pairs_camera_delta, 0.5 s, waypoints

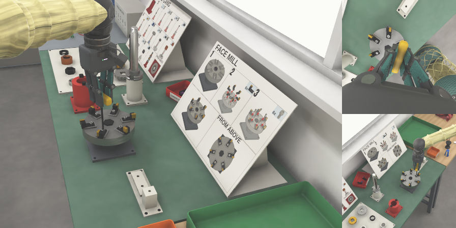R -187 -48 972, -5 84 55, -73 35 -59, 17. Camera 700, 5 -84 -54

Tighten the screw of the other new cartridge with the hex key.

position x=+0 y=+0 z=+0 rotation rx=-0.4 ry=+4.2 rz=+2.8 grip=-16
